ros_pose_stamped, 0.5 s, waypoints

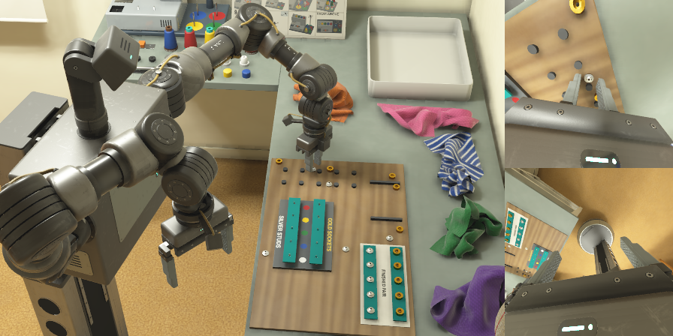R 372 -212 456, 0 0 -100, -50 -86 0, 110. L 358 577 33, 0 0 -100, 36 93 0, 30. Base. Camera 790 -994 1452, -28 70 -66, 94 35 -3
right_pose: {position: {x: 0.3722, y: -0.2117, z: 0.4561}, orientation: {x: -0.965, y: 0.261, z: -0.001, w: 0.000}}
right_gripper: {position: 0.1100}
left_pose: {position: {x: 0.3580, y: 0.5767, z: 0.0327}, orientation: {x: -0.183, y: -0.983, z: 0.002, w: 0.001}}
left_gripper: {position: 0.0296}
base: {forward: 0.0000, left: 0.0000, turn_left: 0.000}

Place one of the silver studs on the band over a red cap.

right_pose: {position: {x: 0.3720, y: -0.2118, z: 0.4560}, orientation: {x: -0.965, y: 0.261, z: -0.001, w: 0.000}}
left_pose: {position: {x: 0.3586, y: 0.5767, z: 0.0204}, orientation: {x: -0.183, y: -0.983, z: 0.002, w: -0.001}}
left_gripper: {position: 0.0136}
base: {forward: 0.0002, left: 0.0000, turn_left: 0.000}
